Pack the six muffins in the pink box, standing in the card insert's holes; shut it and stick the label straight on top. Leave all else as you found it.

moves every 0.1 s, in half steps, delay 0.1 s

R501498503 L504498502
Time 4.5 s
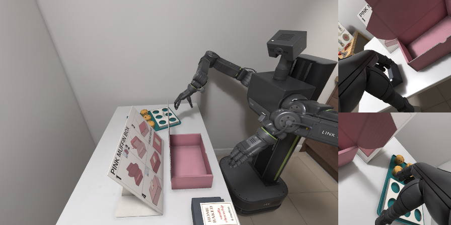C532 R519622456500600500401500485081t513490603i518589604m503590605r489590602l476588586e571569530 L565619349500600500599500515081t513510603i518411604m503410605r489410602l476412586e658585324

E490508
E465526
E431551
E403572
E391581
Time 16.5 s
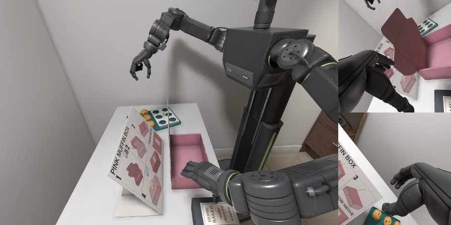C532 R468558419500600500404500472039t512514604i520566605m505565605r492534555l482533551e509505500 L520600313484596521557526422081t513510603i518411604m503410605r489410602l476412586e608558307

R510504496496500496500
R522514487488498486500
R537528471479496473500
R556538456469494459500
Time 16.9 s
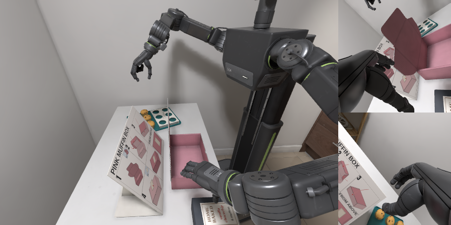C532 R471560416506600496404505471039t512514604i520566605m505565605r492534555l482533551e508507500 L520599313484596521557527422081t513510603i518411604m503410605r489410602l476412586e608558307

R574542440458494445500
R591536427446498430500e482562505
R601522417433502418500e482574507
R603500411423510405500e484588511
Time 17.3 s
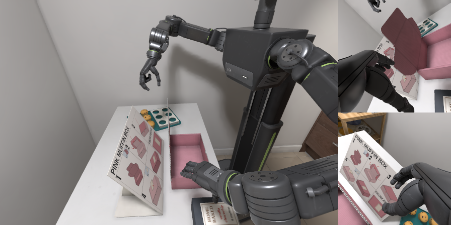C532 R485566404540587471411529465039t512514604i520566605m505565605r492534555l482533551e505516500 L520599313484596521557526422081t513510603i518411604m503410605r489410602l476412586e608558307

R595474411413518395500e487602518
R569446418408530383500e491614516
R528424435404546373500e499620520
R475414459403562363500e511628530
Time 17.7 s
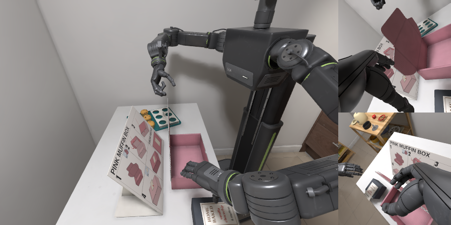C532 R499558388570527434433558454039t512514604i520566605m505565605r492534555l482533551e503532503 L520599313484596521557527422081t513510603i518411604m503410605r489410602l476412586e608558307

R416426493407578355500e521632533
R359460531415592347500e533634537
R315516574427604339500e545636538
R296590617442612334500e559632544
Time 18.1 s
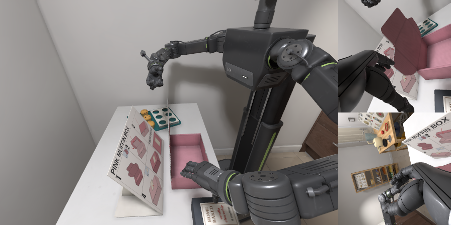C532 R480547389518447417468576444039t512514604i520566605m505565605r492534555l482533551e507552508 L520599313484596521557527422081t513510603i518411604m503410605r489410602l476412586e608558307

R307668656456616328500e570626548
R346742687470616321500e582616551
R403788701471612307500e591612543
R457782703449610296500e595606533
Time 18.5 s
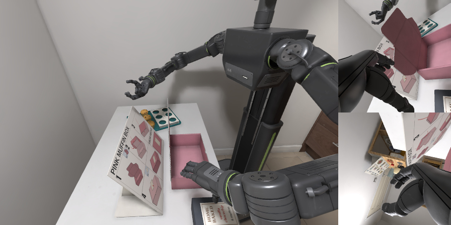C532 R448579416421465450507575435039t512514604i520566605m505565605r492534555l482533551e519571516 L520599313484596521557527422081t513510603i518411604m503410605r489410602l476412586e608558307

R497742694423612301500e595596525
R526700685406616313500e595582523
R496504502500500500500t500502500i505521506m501504502
Ri505522505m501503502
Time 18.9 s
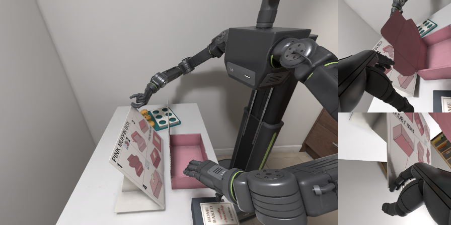C532 R448596432402506479521554418028t512514604i517547601m505562604r492534555l482533551e526578519 L522599313484596521557527422081t513510603i518411604m503410605r489410602l476412586e608558307

Ri506525505
R492510506i507526503
Ri508528503
Ri508528502m500499500
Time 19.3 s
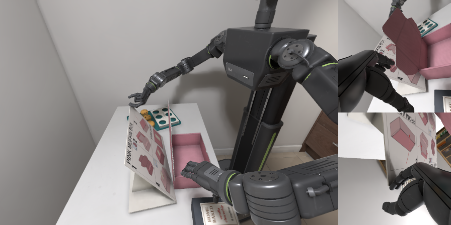C532 R446595432402505479521552417032t512515604i517555604m505564606r492534555l482533551e526578519 L521599313484596521557527422081t513510603i518411604m503410605r489410602l476412586e608558307

Ri509527500
Ri510526499
R494524510502504494500t500505500i505506501m500495499
R501532520495510484500i503500501m500494499
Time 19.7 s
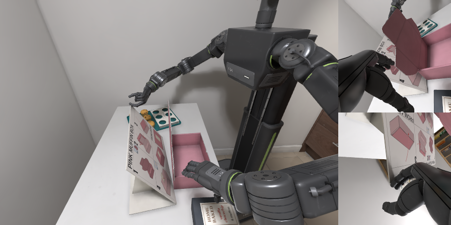C532 R446594431402505479521551417032t512516604i517559604m505562606r492534555l482533551e526578519 L521599313484596521557527422081t513510603i518411604m503410605r489410602l476412586e608558307

R509540530487518474500t500505500i503499501m500494500
R517542539481522465500t501506499i502504501m500497499l500500499
R523544539479524461500t502519495i502501501m499491497r500500498l500500498
R531548541479524459500t503529489i501499500m499488495
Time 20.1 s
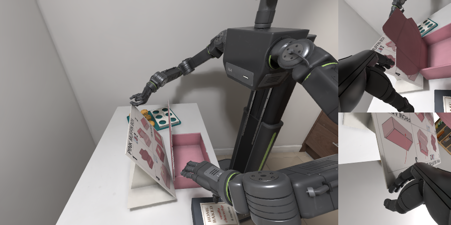C532 R447597436402518487519539410009t513526603i517542600m505553603r492534555l482533550e529580521 L520599313484596521557527422081t513510603i518411604m503410605r489410602l476412586e608558307

R535554541477526459500t499496501i504516505m500504502r500500501l500500501
R533558539477526459500i505523507m501511506l500500501
R533564537477526457500t500490502i506529507m501515506
R533572537477524455500t500496501i507532507m502516506
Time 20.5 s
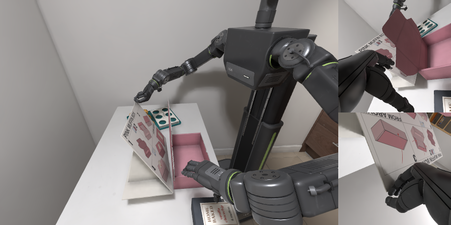C532 R451599443406534496513522403007t512524604i517538599m504548602r492534555l482533550e534581524 L521599313484596521557527422081t513510603i518411604m503410605r489410602l476412586e608558307

R490504494504498504500t500501501i508533508m502514506
R483500479i510536508m502515506
Ri511538507m503515505
Ri512535503m501505501
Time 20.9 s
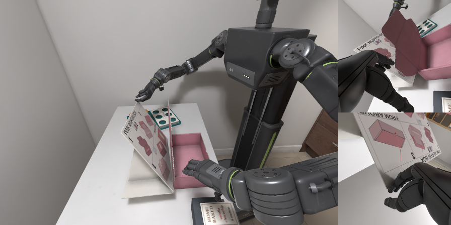C532 R451597443405532495513523403018t512524605i519548604m506562608r492534556l482533550e533581524 L521599313484596521557527422081t513510603i518411604m503410605r489410602l476412586e608559307

Ri512533502m499494498
R494520504i512532501m499492497 L496500504
R494522506m499493498
R492520504i512528499
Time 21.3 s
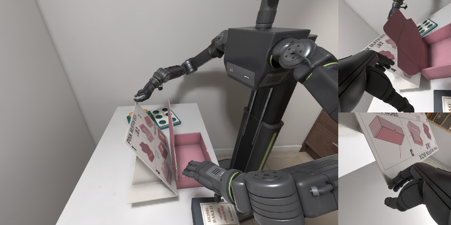C532 R451596442405531495513523403019t512525605i520556606m506556606r492534555l482533550e533581524 L521599313484596521557527422081t513510603i518411604m503410605r489410602l476412586e608558307

R490520502504500496500
R492520502i511523499
R492520502i511520499
R492520504i511517499m500500499
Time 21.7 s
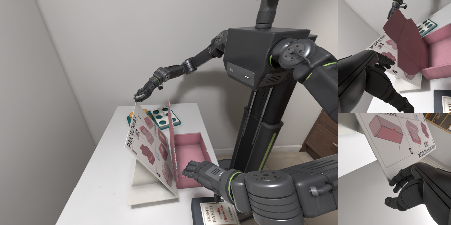C532 R451595442405532494514522403021t512525605i520561606m505554606r492534555l482533550e533580525 L521599313484596521557527422081t513510603i518411604m503410605r489410602l476412586e608559307

R492518504i511516499
Ri510513500
Ri510511500
R494520498i509510500
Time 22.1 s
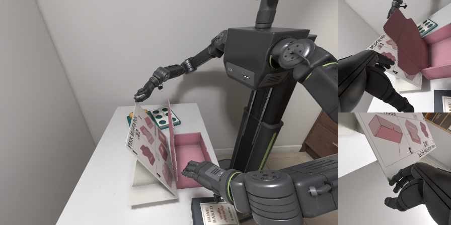C532 R451595442406532494514522403021t512525605i521561606m505554605r492534556l482533550e533580525 L521599313484596521557527422081t513510603i518411604m503410605r489410602l476412586e608559307

R494518492i508509500
R494518486i507509501
R495516484i507509501
R497516484i506509501
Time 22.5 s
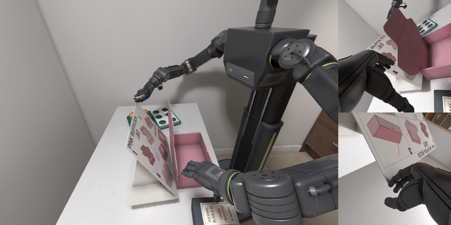C532 R451595440406533494514523404018t512525605i521556606m505554605r492534556l482533550e532581523 L521599313484596521557527422081t513510603i518411604m503410605r489410602l476412586e608559307

R497516484
R497516484
R497516484i505511502
R496516486
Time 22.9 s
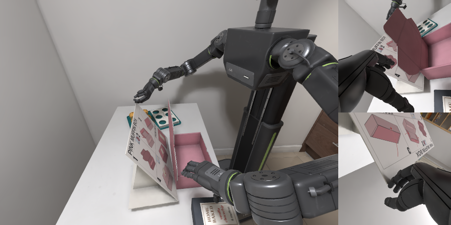C532 R452595437406532494514523404017t512525605i521555605m505554605r492534555l482533550e531582521 L521599313484596521557527422081t513510603i518411604m503410605r489410602l476412586e608558307

R497516484
R497516484i504512502
R496516486
R496516486i504511501
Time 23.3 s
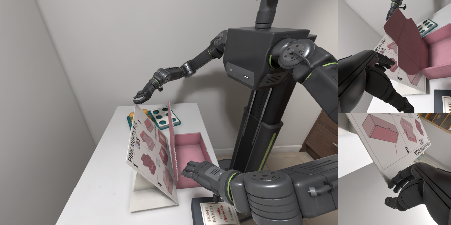C532 R452595433406533494514523404018t512525605i520555606m505554605r492534555l482533550e531584518 L521599313484596521557527422081t513510603i518411604m503410605r489410602l476412586e608558307

R496512488
R498504492i504506500
R498496498i504505500
R500486508
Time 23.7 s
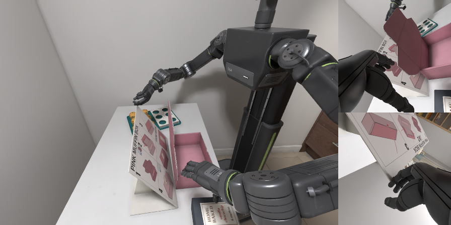C532 R452595432406533495514523404019t512525605i522558606m505554605r492534556l482533550e530584516 L520599313484596521557526422081t513510603i518411604m503410605r489410602l476412586e608559307

R503476520i502504500
R511468542i501502500
R518460563i498496499
R521460577i497493499
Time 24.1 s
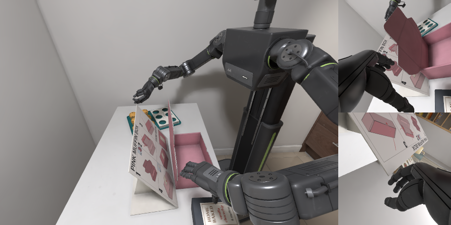C532 R453591436406533495514524404020t512525605i523560606m505554605r492534556l482533550e530581522 L520600313484596521557527422081t513510603i518411604m503410605r489410602l476412586e608558307

R517460577i497494499
R512472552
R505486528i499498500
hold
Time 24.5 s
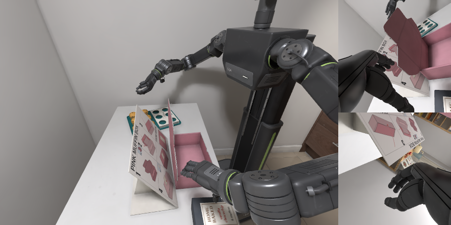C532 R455586446406533495514524404017t512525605i520555605m505554605r492534556l482533550e533574531 L520599313484596521557526422081t513510603i518411604m503410605r489410602l476412586e608558307

hold
hold
hold
hold
R508510496488502490500 L488504506500498500500
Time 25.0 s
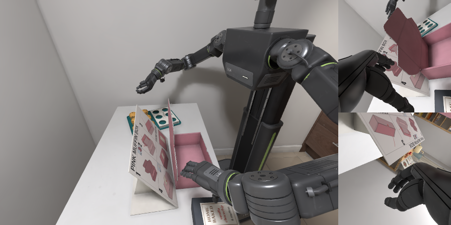C532 R455586446406533495513524404017t512525605i520554606m505554605r492534556l482533550e533574531 L520599313484596521557526422081t513510603i518411604m503410605r489410602l476412586e608558307

R514522490479506479500 L472508509502498498500
R520530487469508471500e514528488 L460512511502496496500
R521534485465508469500e518532487 L456512513502496496500
R523534485465508467500 L456512513502496496500
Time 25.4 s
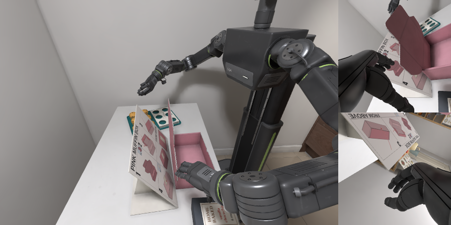C532 R458590444411545493512509401017t512525605i520554606m505554605r492534556l482533550e535577530 L515601314486596522559526424081t513510603i518411604m503410605r489410602l476412586e602562308

R523534485465508467500 L457512515502496498500
R523534485465508467500 L459514515504494498500
R523536485465508467500 L461516515504494498500
R523536485465508469500 L465520515504492496500
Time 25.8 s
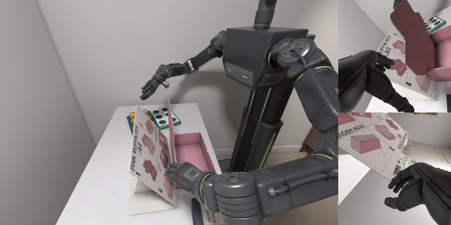C532 R461596441420559486507487401017t512525605i520554606m505554605r492534556l482533550e538582528 L508604316487596524562527426081t513510603i518411604m503410605r489410602l476412586e595565310

R523536485467508469500 L469522517504492494500
R521534485465508469500 L475526517504492494500
R521536485465508467500 L479528519504492494500
R521536485465508467500 L483532519504492494500
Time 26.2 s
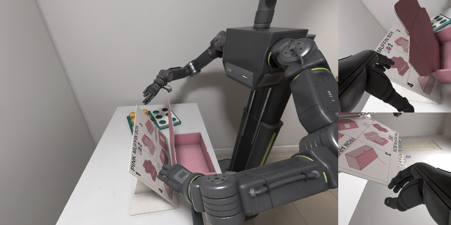C532 R465603438431569477499467405017t512525605i520554606m505554605r492534556l482533550e542585527 L503608319489596526566527429081t513510603i518411604m503410605r489410602l476412586e591568312

R521536485467508467500 L487534522506490494500
R521536485465508467500 L491538522506490492500
R523536485465508467500 L495540524506488492500
R522538487465508467500 L497542524506488492500
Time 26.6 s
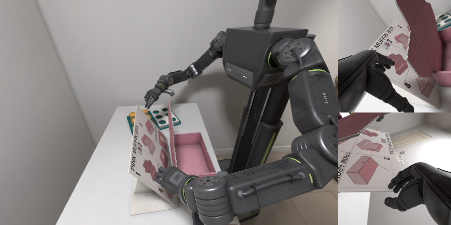C532 R468609435444575466486451414017t512525605i520554606m505554605r492534556l482533550e545588525 L501614322491595529570526434081t513510603i518411604m503410605r489410602l476412586e589571314

R522538487467508467500 L497542524508488492500
R520538487467508467500 L497542524508490492500
R521536485467508469500e512516488 L497542522508490492500
R521538485465508469500 L497542522506490492500
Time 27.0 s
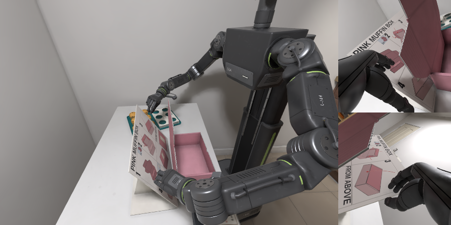C532 R472615432456577454473440425017t512525605i520554606m505554605r492534556l482533550e547590524 L500621326494594533576526440081t513510603i518411604m503410605r489410602l476412586e588574317

R523540485465510467500 L497538520506490492500
R523538485465510467500 L495526516504492494500
R520538487467510467500 L492514510
R518538487467508469500 L490504506
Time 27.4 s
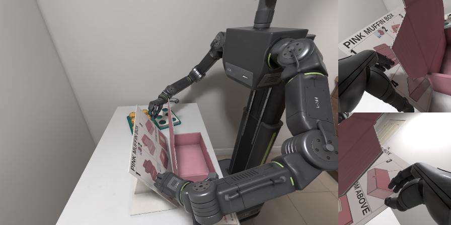C532 R476622429468574441457433440017t512525605i520554606m505554605r492534556l482533550e551595521 L499626329496593536579525444081t513510603i518411604m503410605r489410602l476412586e587577319

R514534486469508471500 L488500504
R500526490477506479500 L488498502
R486514496 L486498502
R478506499 L482498501
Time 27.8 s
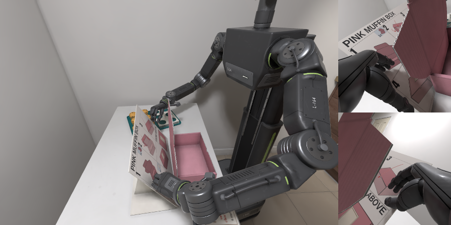C532 R476626427476569432446432451017t512525605i520554606m505554605r492534556l482533550e557602513 L497627329496593536579525445081t513510603i518411604m503410605r489410602l476412586e584577320

R480500501 L476498501
R486500504500500500500 L470498501
R488498504 L468500501
R488498504m500500501 L468498503
